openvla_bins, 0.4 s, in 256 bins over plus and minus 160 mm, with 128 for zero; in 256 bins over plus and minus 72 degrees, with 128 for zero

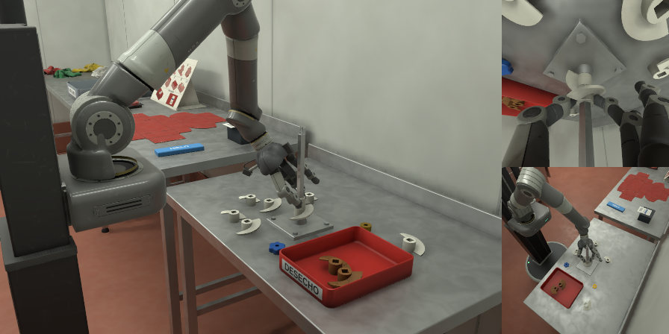R 136 85 1324, 56 82 13, 34 -37 87, 25, tips 0 -26 176, 30 95 176, 0 22 178, -30 98 175. Camera 610, -1 -94 -33

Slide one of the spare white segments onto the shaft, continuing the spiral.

128 128 128 128 128 128 44 128 114 133 128 128 128 128 147 135 128 128 128
